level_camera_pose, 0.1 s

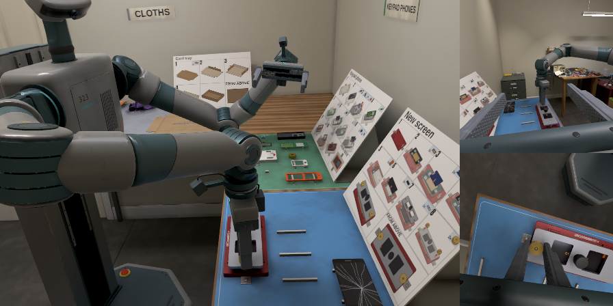R -3 531 610, 0 100 0, -10 0 99, 28. L 125 263 1029, -22 7 -97, -97 -12 21, 128. Camera 576, -3 42 91, 100 7 0
R499633403500600500490500599028 L531566507478507403403488521128

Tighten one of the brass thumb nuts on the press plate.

R499633402500600500527500596018
